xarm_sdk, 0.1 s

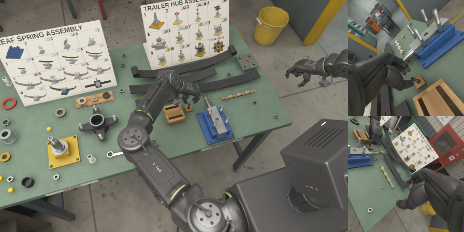R 452 -310 232, 0 0 -100, 91 42 0, 26, tips 13 12 104, 13 66 105, 6 36 62, -8 34 55, -18 33 50. L 569 56 67, 0 0 -100, 0 100 0, 22, tips 12 -22 105, 20 -57 105, 5 -57 105, -8 -34 55, -18 -33 50. Base. Camera 41 324 988, 45 -17 -88, -30 -95 3
right.set_servo_cartesian([452.3, -310.2, 231.8, 179.9, 0.3, 114.9])
right.set_gripper_position(279)
right.move_thumb(12.8, 12.2, 104.3)
right.move_index(12.9, 66.3, 105.2)
right.move_middle(5.7, 36.2, 62.0)
right.move_ring(-7.9, 33.7, 55.1)
right.move_little(-18.3, 33.0, 49.5)
left.set_servo_cartesian([568.7, 55.9, 66.8, -180.0, -0.1, 179.9])
left.set_gripper_position(231)
left.move_thumb(12.1, -22.3, 104.8)
left.move_index(20.0, -56.6, 105.3)
left.move_middle(5.0, -56.9, 105.0)
left.move_ring(-8.1, -34.0, 55.2)
left.move_little(-18.0, -32.8, 50.4)
base.move(0.0, 0.0, 0.0)

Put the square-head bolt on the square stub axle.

right.set_gripper_position(278)
right.move_thumb(12.7, 12.2, 104.4)
right.move_index(12.8, 66.1, 105.1)
right.move_middle(5.7, 36.2, 62.1)
right.move_ring(-7.9, 33.8, 54.4)
right.move_little(-18.2, 33.0, 49.6)
left.set_servo_cartesian([567.6, 58.1, 53.0, -180.0, -0.1, 179.9])
left.move_thumb(12.2, -22.0, 104.9)
left.move_index(20.1, -56.8, 105.4)
left.move_middle(5.0, -57.1, 105.0)
left.move_ring(-8.1, -34.0, 55.3)
left.move_little(-17.8, -32.8, 50.5)
base.move(0.0, 0.1, 0.0)
